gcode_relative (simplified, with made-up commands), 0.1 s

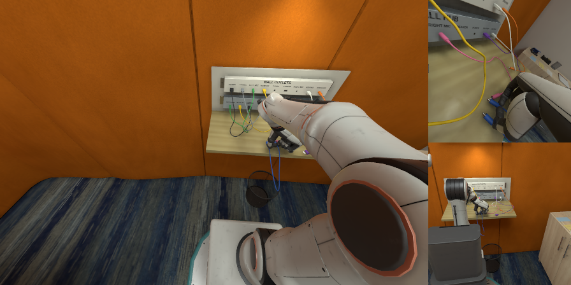R 494 -113 875, 3 8 -100, 23 -97 -8, 0, tips 25 56 153, 27 78 153, 9 64 90, -15 60 80, -31 59 73. Base. Camera 19 161 1418, 67 4 -74, 7 -100 0

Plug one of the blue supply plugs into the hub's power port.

G91 G1 X0.0 Y0.0 Z1.5
